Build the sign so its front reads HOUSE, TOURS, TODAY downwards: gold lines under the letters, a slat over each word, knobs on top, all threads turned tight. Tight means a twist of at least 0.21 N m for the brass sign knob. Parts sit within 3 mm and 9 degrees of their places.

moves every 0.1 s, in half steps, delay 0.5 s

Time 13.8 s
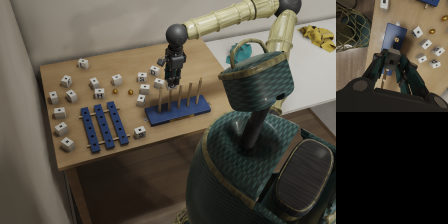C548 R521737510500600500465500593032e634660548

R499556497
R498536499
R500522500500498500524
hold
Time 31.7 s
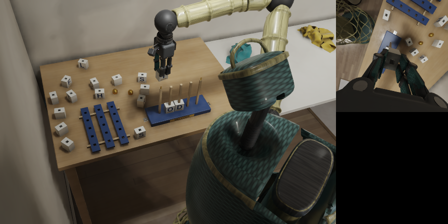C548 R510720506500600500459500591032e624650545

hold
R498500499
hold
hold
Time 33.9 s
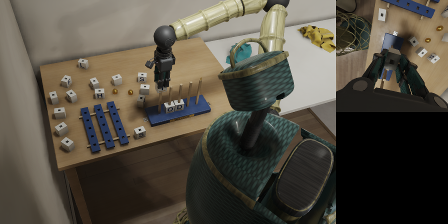C548 R510735505500600500464500593032e620653547

R499564497e479518512
R499550497e483514510
R501532498
R501518498500500500524
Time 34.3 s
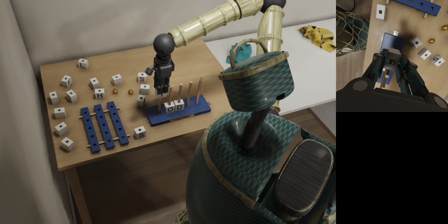C548 R510747505500600500464500593032e616657550

R500506500
R498502499
hold
hold
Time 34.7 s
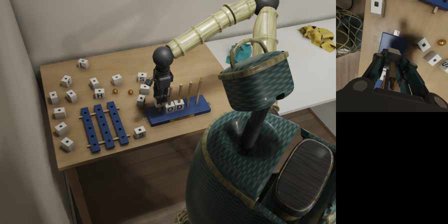C548 R510761505500600500464500593032e612660552

hold
R501484498
R500464500
R500432500e525484488
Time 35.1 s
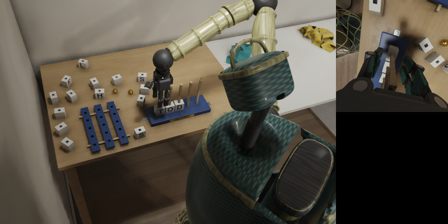C548 R510762505500600500464500593056e611660552

R499404497e533478484
R499390497e534472480
R500388500e529470479
R498402503500494500500e521476483
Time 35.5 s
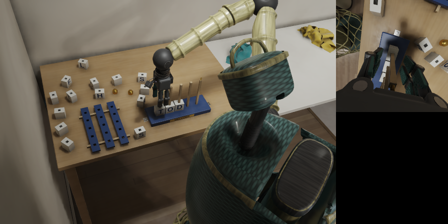C548 R510759505500600500464500593056e613659552

R495426507500482500500e512486489
R490462518501464498500e501506503
R485496529501446498500
R479526537500428500500
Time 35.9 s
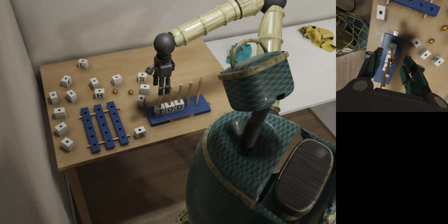C548 R510736505500600500464500593056e620654547

R478544543500416500500
R478550546500414500500e481550531
R478550546502412501500e484554530
R478550543502412501500e483548525
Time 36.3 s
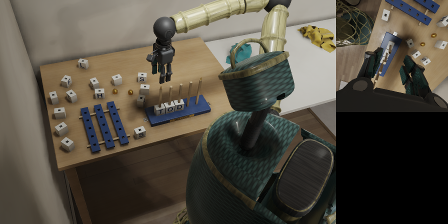C548 R508727509500600500441500581056e621654548

R478550543502412501500e484542520
R476550544502412501500e485540519
R478548543502412501500e487538518
R479548544502412501500e486538517
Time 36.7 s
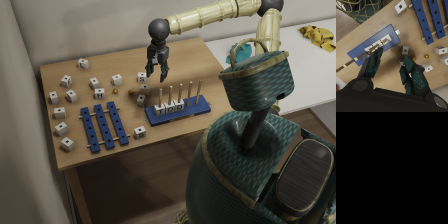C548 R503737519500600500404500528056e617665554

R478548543502412501500e484536516
R478550543502412501500e484534513
R478550543502414501500e480532511
R480544540502420501500e483530510
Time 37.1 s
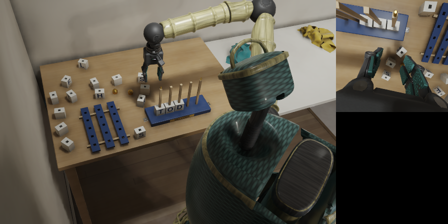C548 R498748529500600500408500461056e613674559

R482540533502428501500e484526509
R486538527502444501500e485524507
R490536518500462500500
R496530509500480500500
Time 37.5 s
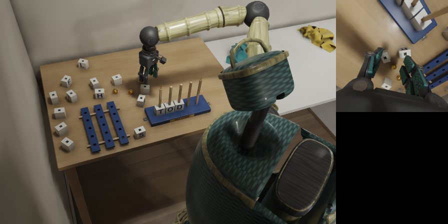C548 R493759539500600500452500412056e610682562

R499522502502492501500
R499510497
hold
hold
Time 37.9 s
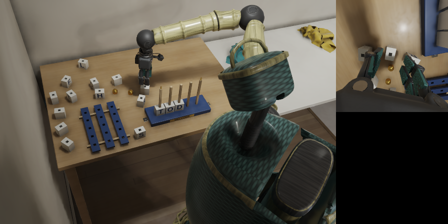C548 R490768545500600499493499400056e607687563

R500510500
R501524498
R499534497500502500500
R497538498
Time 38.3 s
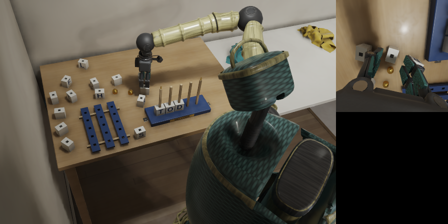C548 R490771545500600500496500400056e606688564

R499530497e495516504
R499518497
R501508498
hold
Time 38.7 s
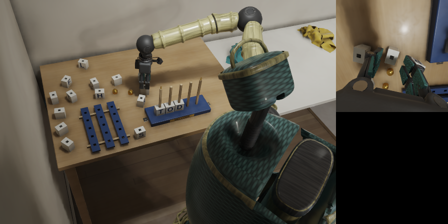C548 R490776545500600500496500400056e605689564

hold
R498498499500500500465
hold
hold
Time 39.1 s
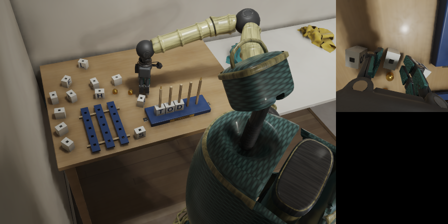C548 R490781545500600500495500400056e604691564

hold
hold
hold
hold
hold
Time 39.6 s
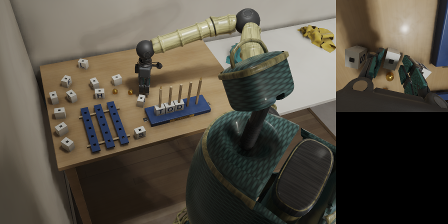C548 R490781545500600500495500400031e604691564

R500484500
R501466498500502500500
R506442495500510500500
R517426490500524500500e525476493
R534426482500546500500e542480492
R549440475498566499500e550482491
R555446473498578499500e556484490
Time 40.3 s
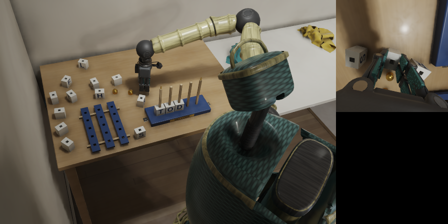C548 R490777545500600500495500400032e605690564

R557448471498582499500e557486488
R558448469498584499500e555488487
R559446471499584497500e555490487
R559446471499584497500
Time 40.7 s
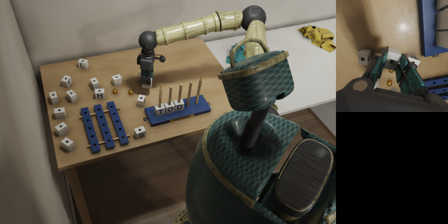C548 R495764542499600500469500405032e614685562

R558446469498582499500
R558446469498584499500
R559446471498584499500e555502484
R558446472498584499500e552506485
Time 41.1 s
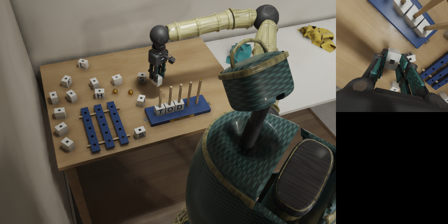C548 R508752536499600500419499441032e627682560

R557446471498584499500e549506485
R557448471498582499500
R557448471498580499500
R553452473498576499500
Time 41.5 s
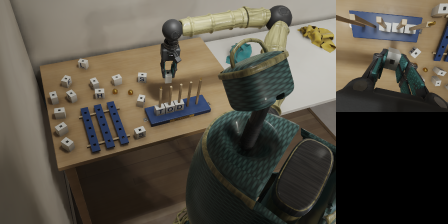C548 R521740530499600500400499500032e640682556

R546460476498568496500
R536482479498556496500
R527506485498544499500
R518530491500526500500
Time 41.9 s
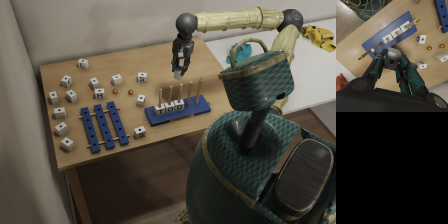C548 R534729524499600500420499559032e652683552

R509544494500512500500
R501540498
R498524499
R498508499500500500500
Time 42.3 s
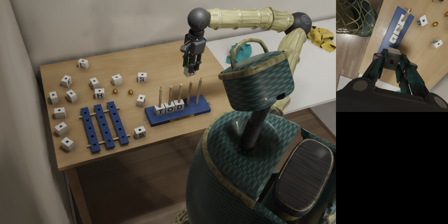C548 R543722519500600500456500590032e658686550

R501502498
hold
hold
R498498499
